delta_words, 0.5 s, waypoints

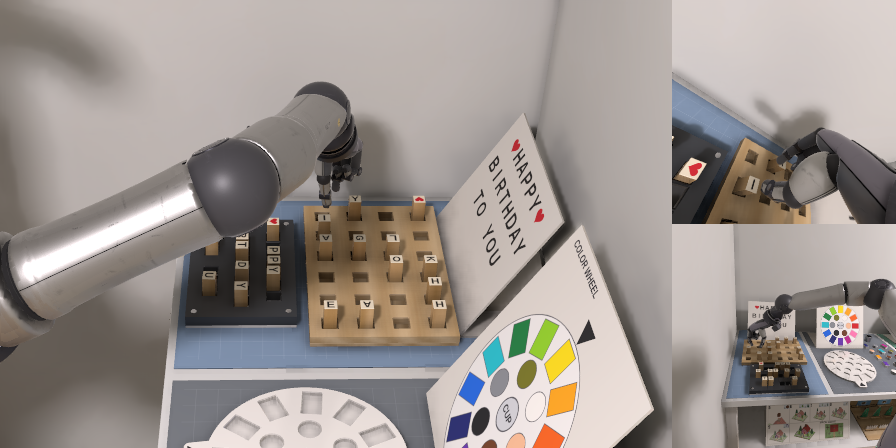R 29 848 1214, 0 100 -1, 32 1 95, 14, tips 13 20 105, 13 58 106, 5 37 62, -8 34 55. Base. Camera 927, 2 60 80, 100 -4 0

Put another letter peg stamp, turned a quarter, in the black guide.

R right 35 down 10 away 34 tipaway 1 ccw 22 open 1t500500500i500500500m500500500r500500500 B500500500
